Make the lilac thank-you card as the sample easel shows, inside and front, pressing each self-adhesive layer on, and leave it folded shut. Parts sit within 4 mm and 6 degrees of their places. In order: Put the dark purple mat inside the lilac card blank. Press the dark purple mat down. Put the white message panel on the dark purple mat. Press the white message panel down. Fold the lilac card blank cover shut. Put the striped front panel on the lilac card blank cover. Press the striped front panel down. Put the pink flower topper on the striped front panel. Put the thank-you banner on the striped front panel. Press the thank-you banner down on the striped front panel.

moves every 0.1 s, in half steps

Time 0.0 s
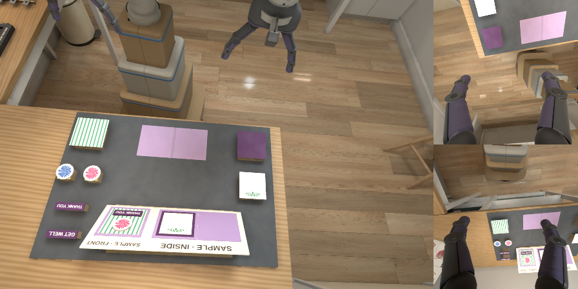C566 R432606374500600500598500482126t500426646i500574647e387523404 L533599346500600500402500517126t500575646i500426647e551517397

R497498503 L499496504
B502505503
B506517512
B512532523
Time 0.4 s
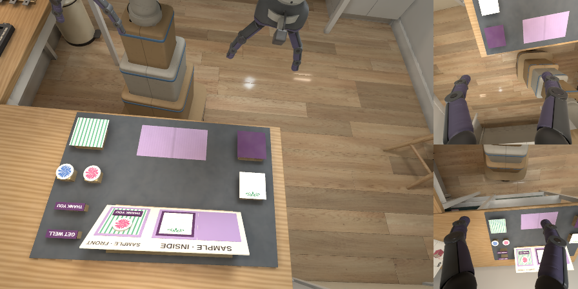C566 R436606372501600500599499485126t500426646i500574647e390523402 L538598346500600500401500515126t500575646i500426647e555517397

B516544531
B518550535
B517546533
L493494506 B514536526
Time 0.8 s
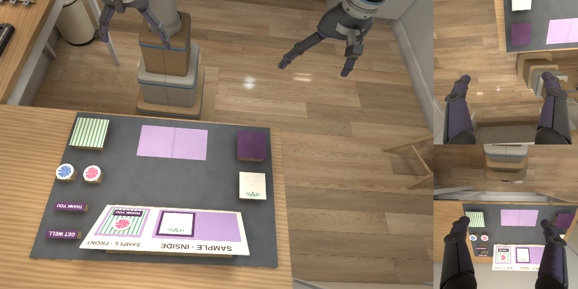C566 R462607362499600501600501493126t500426646i500574647e413523388 L566600344499600500400499507126t500575646i500426647e577517397

B508522516
hold
hold
hold
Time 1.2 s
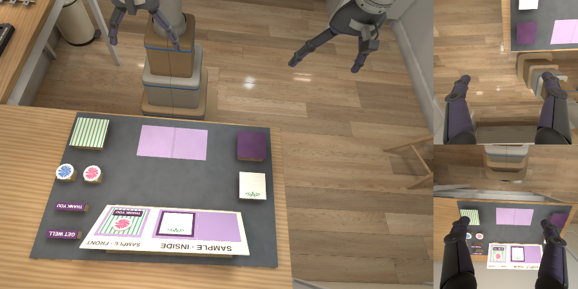C566 R468606360500600500600500496126t500426646i500574647e419523383 L572598346500600500400500504126t500575646i500426647e584517398

hold
hold
hold
hold
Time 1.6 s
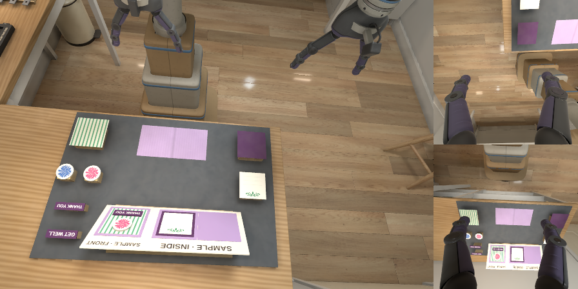C566 R469606360500600500600500496126t500426646i500574647e420523384 L573599345500600500400500504126t500575646i500426647e584517398

hold
hold
R498498504
hold
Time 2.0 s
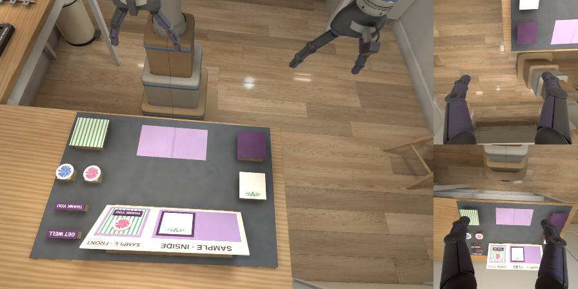C566 R469606360500600500600500496126t500426646i500574647e420523384 L573599345500600500400500504126t500575646i500426647e584517398

R498508504e503522493 L498506504e487498499
R497522503e502550486 L497522503e477500503
R497540503e501572483 L497538503e471510502
R497550503e503578484 L497548501e474520499
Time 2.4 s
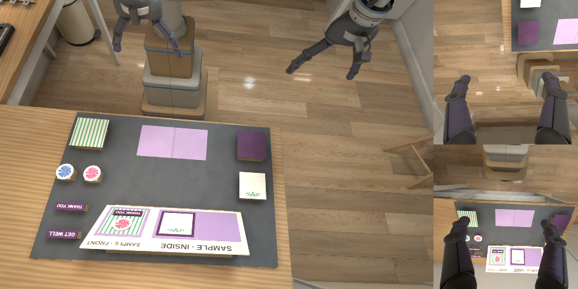C566 R468613360500600500600500496126t500426646i500574647e420532381 L572605345500600500400500504126t500575646i500426647e581517399

R497552503e504572486 L498550504e479526497
R498544504e503558493 L498544504e484528497
R498538504e503544497 L498536504e488532497
R498538504e504542500 L498536504e493538497
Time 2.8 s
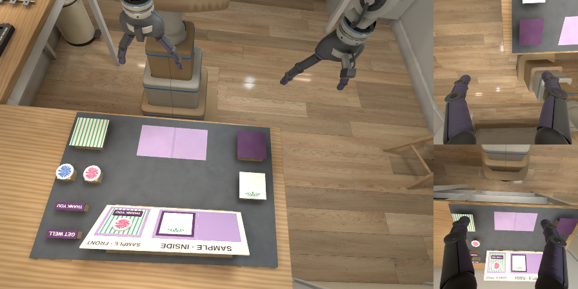C566 R469622360500600500600500496126t500426646i500574647e419544379 L573615345500600500400500504126t500575646i500426647e577523399

R497532503e504538502 L497530503e495540498
R497520503e503528503 L497520503e494532499
Le495516498
L498496504
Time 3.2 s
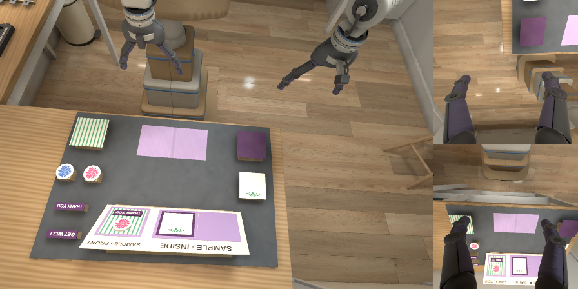C566 R468626360500600500600500496126t500426646i500574647e419550380 L572619345500600500400500504126t500575646i500426647e577528400

hold
hold
hold
hold
R496498500501494498500
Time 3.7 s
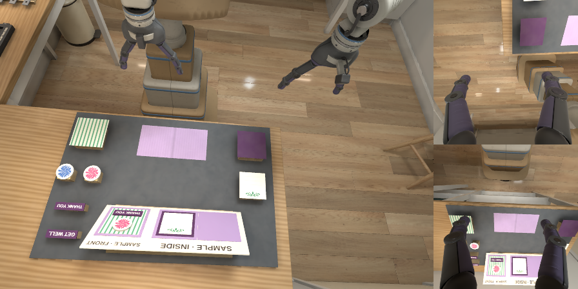C566 R469626360500600500600500496126t500426646i500574647e419549380 L573619345500600500400500504126t500575646i500426647e577528400

R493496497502486495500
R490496489502478490500
R484496482504468486500e465516485
R480496476504460482500e456524481
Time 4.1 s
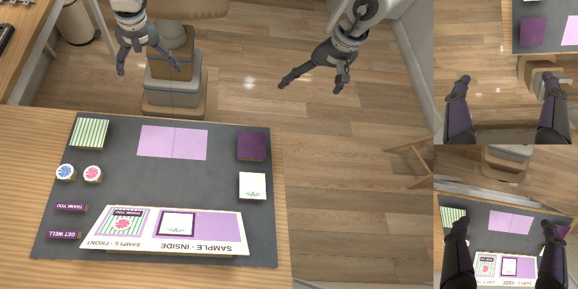C566 R467626357507600503599492515126t500426646i500574647e415550378 L573618345500600500400500504126t500575646i500426647e577528400

R474498471501450478500e447524481
R469498467498446475500e439522484
R462500463494442473500e434526486
R454502460489438471500e429532488
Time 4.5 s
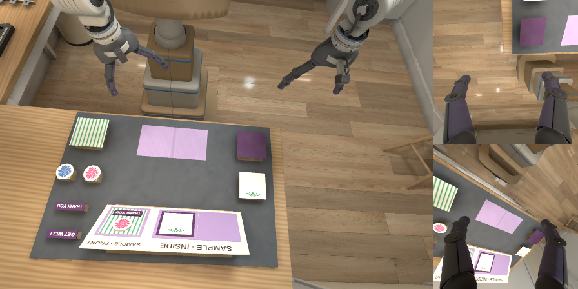C566 R462626350521597507586478547126t500426646i500574647e402555374 L573619345500600500400500504126t500575646i500426647e577528400

R446504459482438470500e423536492
R441504456478438471500e420536498
R437508459475442472500e427536503
R434512462472444474500e427538507
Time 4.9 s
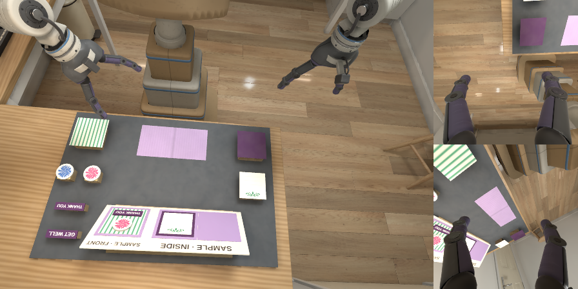C566 R449628340540591507548473584126t500426646i500574647e385563374 L572619345500600500400500504126t500575646i500426647e577528400

R434512466468448477500e432534511
R434512471469454482500e437528514
R436512476469460486500e450528515
R445512482472468490500e454526515
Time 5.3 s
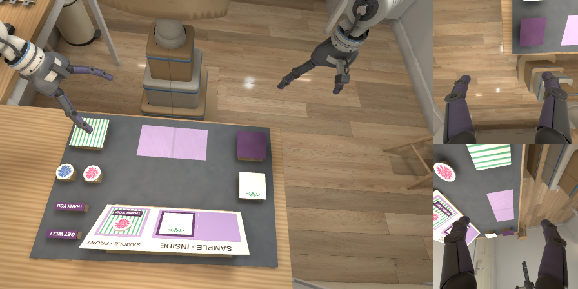C566 R436630333550587501516489598126t500426646i500574647e372569377 L572619345500600500400500504126t500575646i500426647e577528400

R455508487477476492500e466518513
R465506491483482495500e480512511
R477502497490488498500e488508501
R489500500
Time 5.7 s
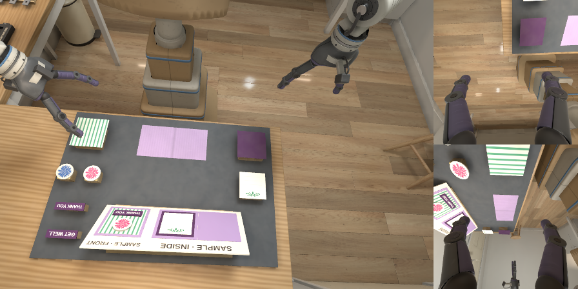C566 R430632331553585498505499600126t500426646i500574647e365572379 L572618345500600500400500504126t500575646i500426647e577528400

R497500503498498499500
hold
hold
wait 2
R498496504
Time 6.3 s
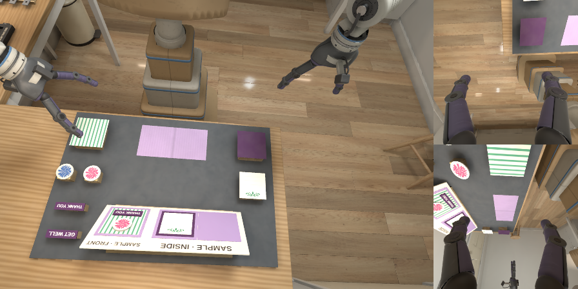C566 R430632331553585498504500600126t500426646i500574647e365572380 L572619345500600500400500504126t500575646i500426647e577528400

R499494506
hold
hold
hold
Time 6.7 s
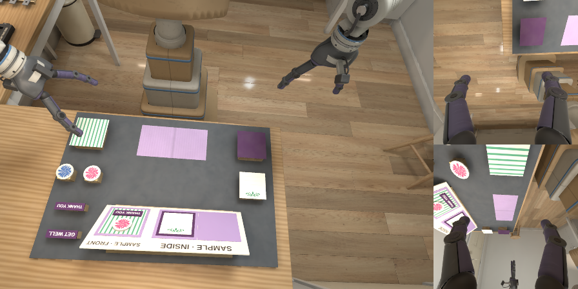C566 R430632332553585498504500600126t500426646i500574647e365572380 L572619345500600500400500504126t500575646i500426647e577528400

R499518502t500508500i500492500 L488510497494500499500t500492500i500508500e510514491
R499538502t500512500i500488500 L476526490488500501500t500488500i500512500e524526491
R499558502500502500500t500511500i500489500 L466544483482500501500t500489500i500512500e534542487
R499564502t500509499i500490499 L458554477476500500500t500491500i500511500e539552482
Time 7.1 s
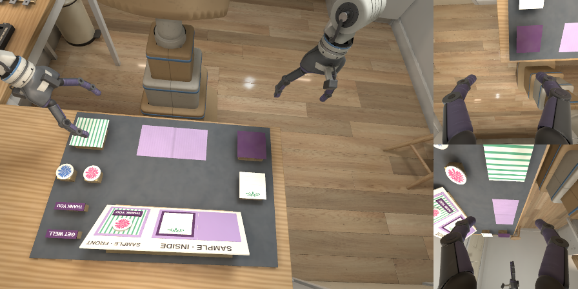C566 R430641331553585498504500600108t500437646i500562647e365576380 L567626342500600491400500504108t500563646i500438647e581533399

R498558504t500507500i500489500 L449564473471500500500t500493500i500510500e535556476
R498540504i500489500 L446566470469500502500i500504500e519550471
R498524504t500506500i500488500 L442572468466500503500t500495500i500504500
R499512502t500506500i500489500 L441572470466500503500t500502500i500505500
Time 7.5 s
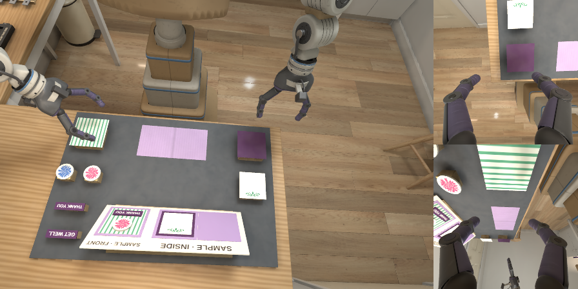C566 R430649331553585498505500600087t500445646i500549647e365581380 L556640334499595470400500504094t500556646i500445647e586543394

R499504502t500507500i500489500 L443570471469500502500t500493501i500520500
Rt500508500i500488500 L447568472471500502500t500498500i500501500
Rt500508500i500488500 L457560479475502502500t500495500i500504500
Rt500508500i500488500 L471548487479502502500t500500499i500491499
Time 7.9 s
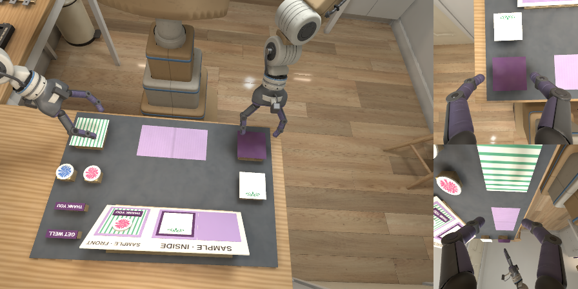C566 R430649331553585498505500600064t500455646i500535647e365582380 L547654328498588453400500504083t500552647i500453647e582552384

R500498504t500508500i500488500 L483538495
Rt500508500i500488500 L492532499
Rt500511500i500494500 L496522500t500501500
Rt500512500i500494500 L497512501i500499500
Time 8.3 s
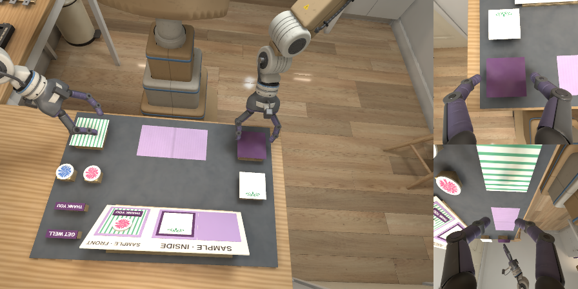C566 R430649331553585498505500600044t500464646i500524647e365582380 L545660328498587450400500504088t500553646i500448646e580557381

Rt500512500 L499502502
Rt500506500i500498500
Rt500506498i500488496 L501498503
Rt500505500i500499500
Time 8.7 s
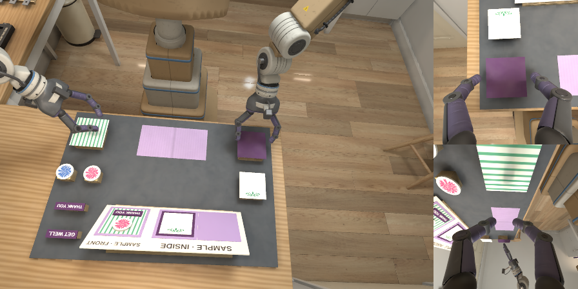C566 R430649331553585498505500600029t500475646i500520646e365582380 L545660327498587450400500504089t500553646i500447646e580558381

Rt500507498i500491497 L499498502
Rt500502501i500505502
Ri500504501
Rt500499501
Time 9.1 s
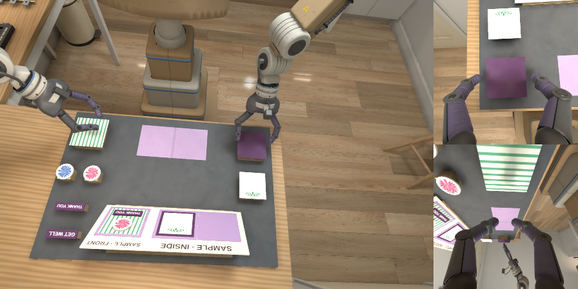C566 R430649331553585498505500600024t500479646i500519646e365582380 L545660327498587450400500504089t500553646i500447646e580558381

hold
hold
L498496504
L500494504
hold
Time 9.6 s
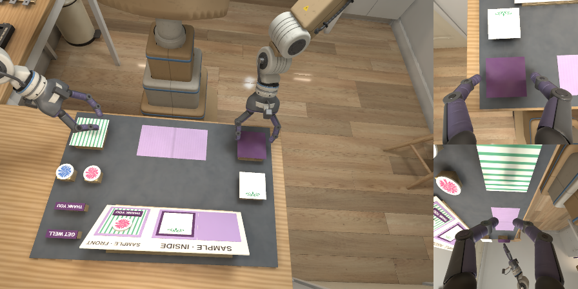C566 R430649331553585498505500600025t500479646i500520646e365582380 L545660328498587450400500504089t500553646i500447646e580558381

hold
hold
L499478502
L499460502
L499448502
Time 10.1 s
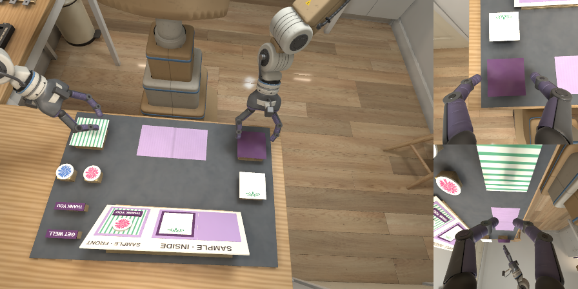C566 R430649331553585498505500600025t500479646i500520646e365582380 L545656328498587450400500504089t500553646i500447646e580555382

L499450502e504476515
L500458500
L500468500
L499482502
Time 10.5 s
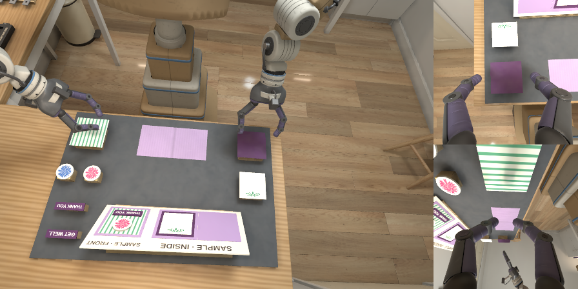C566 R430649331553585498505500600025t500479646i500520646e365582380 L545648327498587450400500504089t500553646i500447646e581550385

hold
hold
hold
L503496503
L510490502498498499500
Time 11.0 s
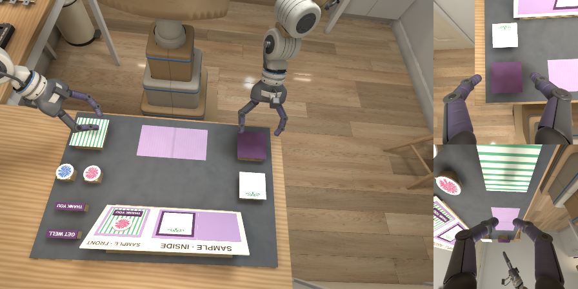C566 R430649331553585498505500600025t500479646i500520646e365582380 L545648328498587450400500504089t500553646i500447646e582550386

L519484502497498497500
L530478502e509486515
L540472504498498495500e514480524
L547466508e519478532
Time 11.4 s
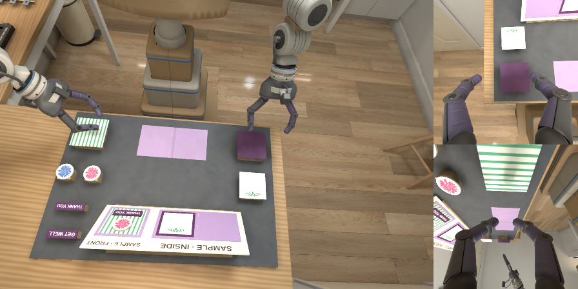C566 R430649331553585498505500600025t500479646i500520646e365582380 L552643328501586449400503503089t500553646i500447646e584547389

L554464511497498497500e522478538
L559460515497498497500e526476546
L559460520497498497500e528478551
L559460526496498498500e531482559
